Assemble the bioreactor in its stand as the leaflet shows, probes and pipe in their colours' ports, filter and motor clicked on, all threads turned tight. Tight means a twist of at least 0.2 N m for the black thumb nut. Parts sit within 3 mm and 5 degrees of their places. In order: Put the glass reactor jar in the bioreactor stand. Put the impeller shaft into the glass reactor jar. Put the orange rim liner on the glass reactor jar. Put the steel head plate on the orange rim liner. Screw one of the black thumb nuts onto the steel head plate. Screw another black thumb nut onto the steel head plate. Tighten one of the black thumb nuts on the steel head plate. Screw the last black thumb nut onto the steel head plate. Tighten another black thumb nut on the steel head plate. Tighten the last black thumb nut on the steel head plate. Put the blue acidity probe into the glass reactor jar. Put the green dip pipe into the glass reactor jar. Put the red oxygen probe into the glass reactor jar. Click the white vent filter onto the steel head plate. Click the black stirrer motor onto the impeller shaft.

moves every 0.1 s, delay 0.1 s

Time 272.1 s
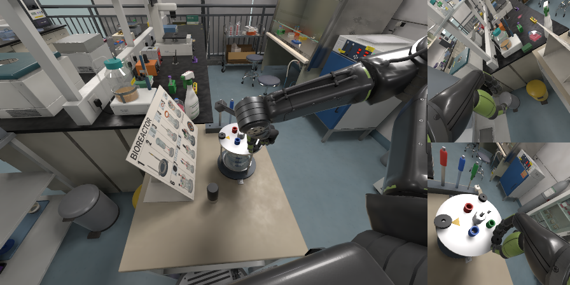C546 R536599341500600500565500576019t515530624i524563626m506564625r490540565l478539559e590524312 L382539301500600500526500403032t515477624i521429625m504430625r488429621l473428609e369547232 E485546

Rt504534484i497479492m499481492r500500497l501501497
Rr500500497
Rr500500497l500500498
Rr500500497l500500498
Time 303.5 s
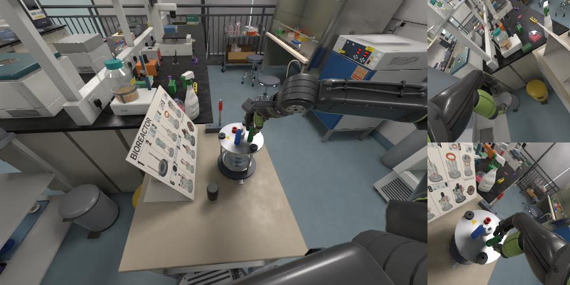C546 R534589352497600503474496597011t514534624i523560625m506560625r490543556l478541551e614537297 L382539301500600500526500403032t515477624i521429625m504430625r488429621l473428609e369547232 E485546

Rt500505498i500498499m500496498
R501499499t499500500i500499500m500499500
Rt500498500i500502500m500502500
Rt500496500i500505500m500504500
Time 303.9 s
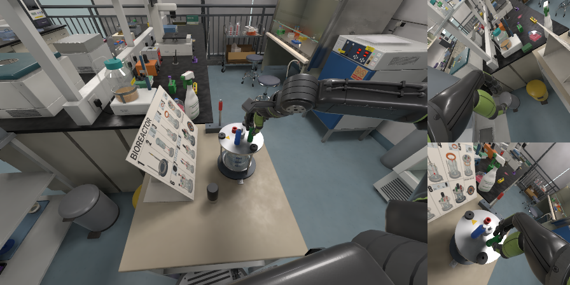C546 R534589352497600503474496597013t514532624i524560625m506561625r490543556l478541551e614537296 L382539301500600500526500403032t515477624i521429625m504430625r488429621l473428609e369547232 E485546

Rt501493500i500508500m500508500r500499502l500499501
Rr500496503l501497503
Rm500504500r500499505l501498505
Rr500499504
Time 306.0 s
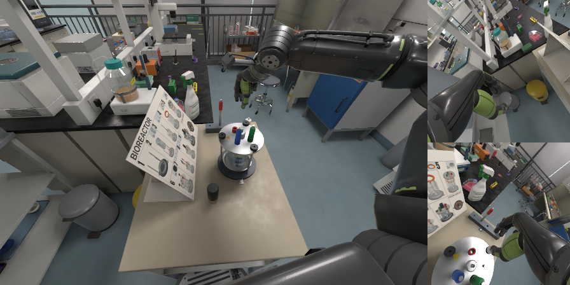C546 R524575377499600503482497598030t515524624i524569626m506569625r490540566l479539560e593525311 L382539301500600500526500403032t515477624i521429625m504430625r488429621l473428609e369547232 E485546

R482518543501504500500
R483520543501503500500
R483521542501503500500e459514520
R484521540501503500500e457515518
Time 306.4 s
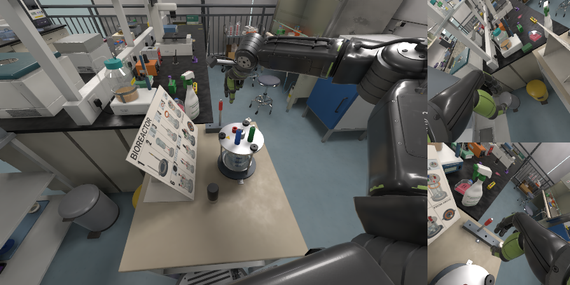C546 R516583396499600502487497599030t515524624i524569626m506569625r490540566l479539560e576530321 L383539301500600500526500403032t515477624i521429625m504430625r488429621l473428609e369547232 E485546

R484519538501503500500
R487516532501503500500
R491513523
R496507513
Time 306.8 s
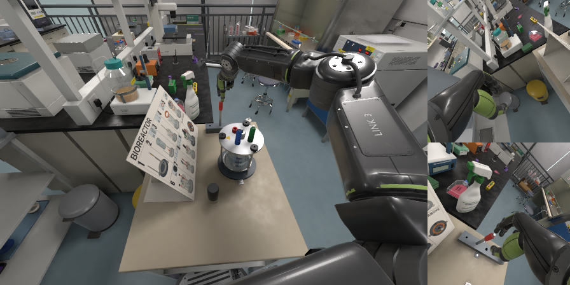C546 R509590411500600502491498600030t515524624i524569626m506569625r490540566l479539560e560538325 L383539301500600500526500403032t515477624i521429625m504430625r488429621l473428609e370547231 E485546

R501502504501501500500
R502500500
hold
hold
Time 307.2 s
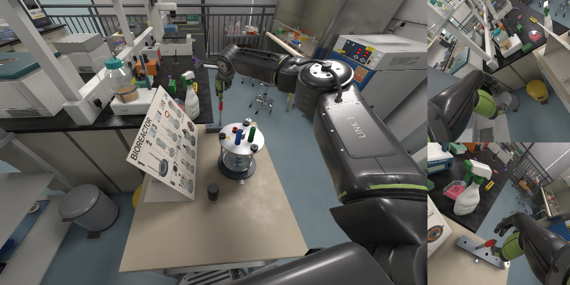C546 R508592413500600503492497600030t515524624i524569626m506569625r490540566l479539560e558539326 L383539301500600500526500403032t515477624i521429625m504430625r488429621l473428609e369547231 E485546

hold
hold
R502499499
R503499499
hold
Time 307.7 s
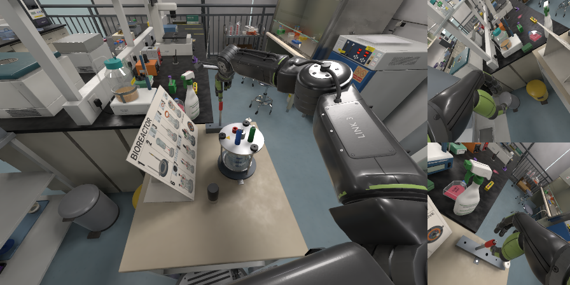C546 R508592414500600503492497600030t515524624i524569626m506569625r490540566l479539560e558539326 L383539301500600500526500403032t515477624i521429625m504430625r488429621l473428609e369547231 E485546

hold
R502500499
R505505500
R508511501500500501500
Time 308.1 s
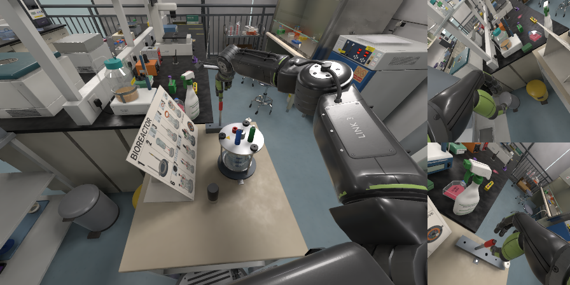C546 R509592414500600503492497600030t515524624i524569626m506569625r490540566l479539560e558540326 L383539301500600500526500403032t515477624i521429625m504430625r488429621l473428609e369547231 E485546

R507515501
R504517500
R502515499
R501510499
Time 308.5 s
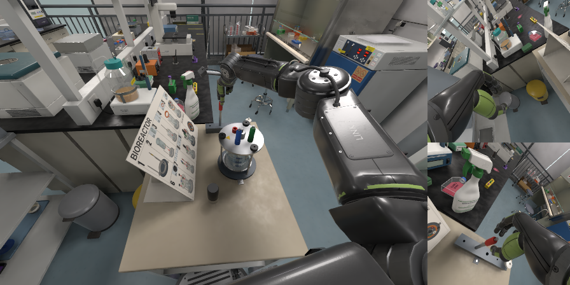C546 R510599414499600503492497600030t515524624i524569626m506569625r490540566l479539560e559543326 L383539301500600500526500403032t515477624i521429625m504430625r488429621l473428609e369547231 E485546

R502504499
hold
hold
hold
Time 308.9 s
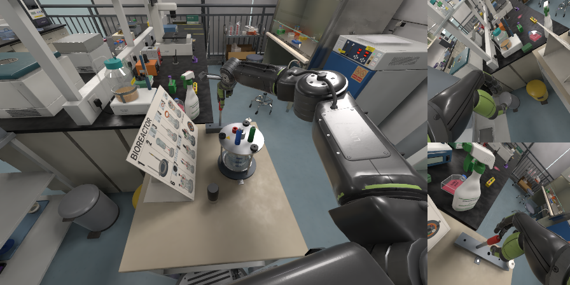C546 R511601414499600503492497600030t515524624i524569626m506569625r490540566l479539560e559544327 L383539301500600500526500403032t515477624i521429625m504430625r488429621l473428609e369547231 E485546

R501499499
hold
R499499497
R499499496
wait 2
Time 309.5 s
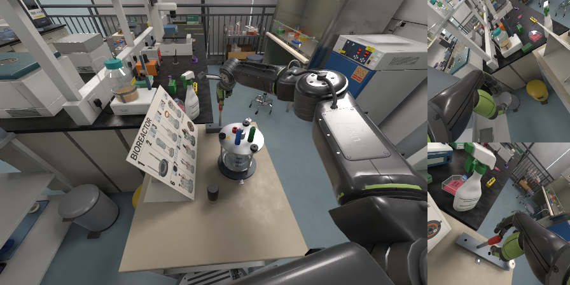C546 R510601414499600503491497600030t515524624i524569626m506569625r490540566l479539560e560544327 L383539301500600500526500403032t515477624i521429625m504430625r488429621l473428609e369547231 E485546

R501499499
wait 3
Rt500511500i500494500m501489500
hold
Rt500507500i500493499m500494499
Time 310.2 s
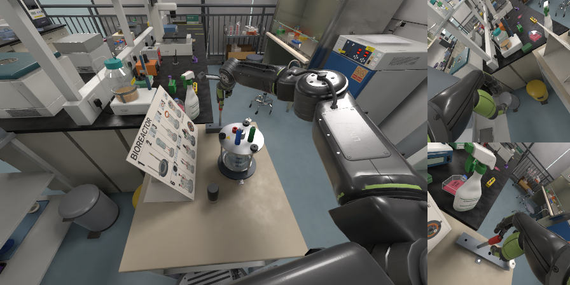C546 R510602414499600503492497600021t515529624i524566626m506563626r490540566l479539560e559544327 L383539301500600500526500403032t515477624i521429625m504430625r488429621l473428609e369547231 E485546

Rt500499500i500493500
Rt501503499i500497499m500498499r500500499l500500499
Rt501510497i499496499m500495499r500500497l500500498
Rt502515495i499496498m500493498l501500497
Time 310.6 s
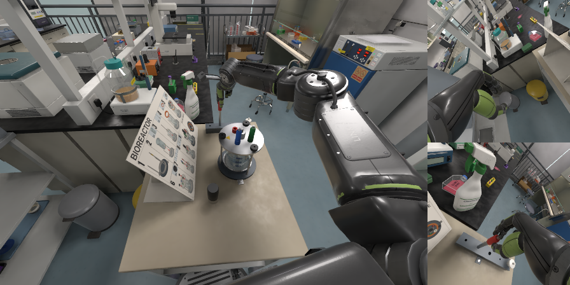C546 R510601414499600503492497600013t515532624i524562626m506559625r490540565l479539559e559544327 L383539301500600500526500403032t515477624i521429625m504430625r488429621l473428609e369547231 E485546

Rt502512496i499494498r500500497
Ri499492498r500500497l501501497
Rt501510497r500500497
Rr500500497l500500498
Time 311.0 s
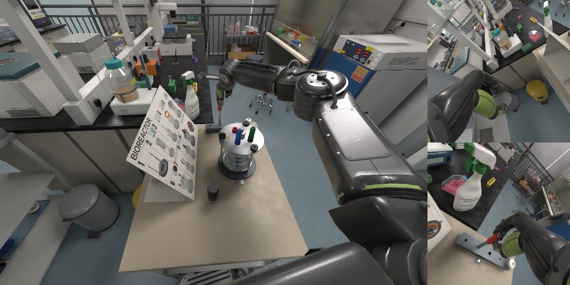C546 R510602414499600503492497600009t515535623i524563626m506556624r490540562l479540555e559544326 L383539301500600500526500403032t515477624i521429625m504430625r488429621l473428609e369547231 E485546

Ri498492497r500500497l500500498
hold
Rr500501498l500501498
hold
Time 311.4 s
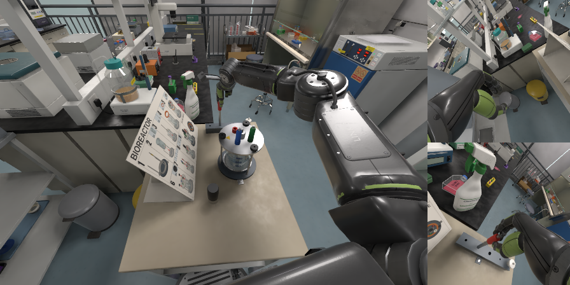C546 R510602414499600503492497600009t515535624i524562625m506556624r490540559l479540553e559544327 L383539301500600500526500403032t515477624i521429625m504430625r488429621l473428609e369547231 E485546

Rt501505499i499496499m500499500
Rt499500500i500500501m500500501r500499501l500499501
Rt500498500i500502500m500502500
Rt500496500i500504500m500504500
Rt500493500i500506499m500510500r500500502l500500502
Rr500500503l501499502
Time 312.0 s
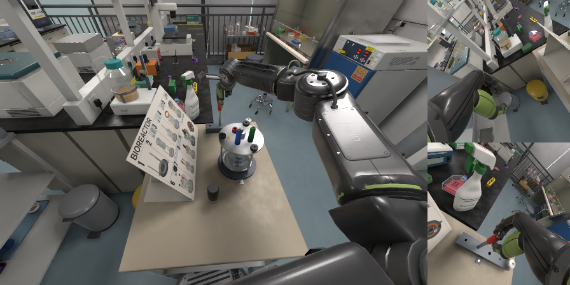C546 R510601414499600503492497600019t514530624i524567626m506561624r491539559l478539554e559544327 L383539301500600500526500403032t515477624i521429625m504430625r488429621l473428609e369547231 E485546

Ri500501500m500507501l501499503
Rt501498500r500500502
Rr500500502l500500502
Rr500500502l500500502
R500499499r500500502
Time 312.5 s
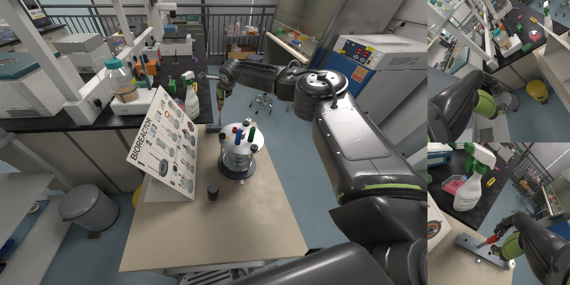C546 R510601414499600503492497600027t515526624i524568626m506568625r491539563l479538557e559544327 L383539301500600500526500403032t515477624i521429625m504430625r488429621l473428609e369547231 E485546

R498499499l500500502
R497499498r499500502
hold
Rr500501501l500501501
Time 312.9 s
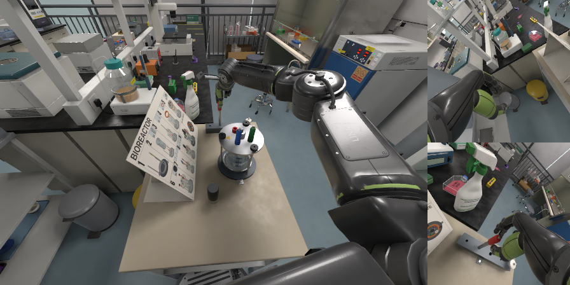C546 R508602414499600503492497600027t515526624i524568626m506568625r490539565l479538559e558544327 L383539301500600500526500403032t515477624i521429625m504430625r488429621l473428609e369547231 E485546

R501498499
hold
R501499499
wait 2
Rt500509501i500494500m500495500
R501499499
Rt500504500i500494500m500495500
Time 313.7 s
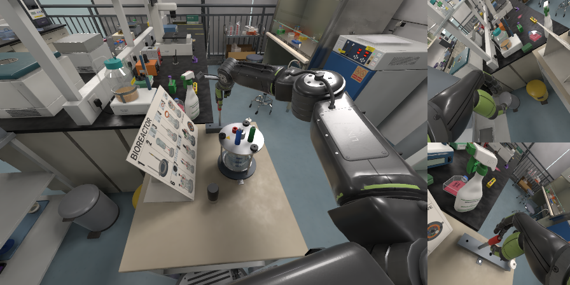C546 R508601414499600503492497600020t515530625i524565626m506565625r490540566l479539560e558544327 L383539301500600500526500403032t515477624i521429625m504430625r488429621l473428609e369547231 E485546

Rt500503500i500495500m500495500
Rt500505498i499497499m500498499
Rt501513496i499495498m500496498r500500498l500500498
Rt502519494i498493497m499494497r500500497l501500497
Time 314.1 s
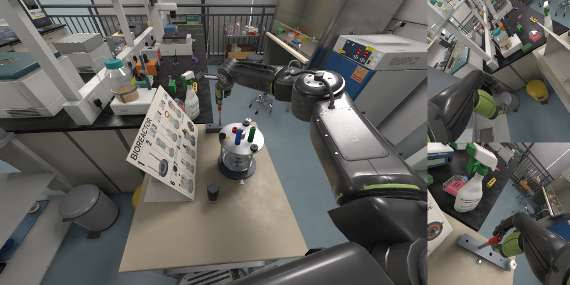C546 R508602414499600503492497600013t515533625i524560626m507562625r490540566l479539560e558544327 L383539301500600500526500403032t515477624i521429625m504430625r488429621l473428609e369547231 E485546

Rt502517494m499493497
Ri498492497m499492496r500500497l501501497
Rt501513496m500493497r500500497
Rt501510497i499493498m500495498l500500498
